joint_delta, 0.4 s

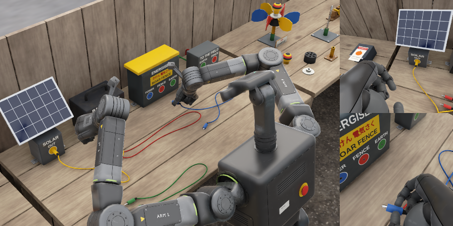R joints 119 33 -102 99 -106 88 -31, 602 -145 68, 32 37 -87, 29 -91 -28, 2, tips 18 34 106, 19 57 108, 7 45 63, -10 43 56, -22 42 51. L joints 152 70 -97 109 91 -95 86, 468 337 287, 21 -37 -90, -77 -64 8, 12, tips 17 -28 106, 17 -66 108, 6 -43 74, -10 -40 66, -21 -39 59. Torso joints 155. Base. Camera -469 922 1236, 56 -54 -63, -69 -72 0

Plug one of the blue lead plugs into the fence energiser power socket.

R448370505265515512573498t501506497i501493496m500499500r499499500l500500500 L500500500500501500500501t501501500m500500500r500500500l500500500 B500500500
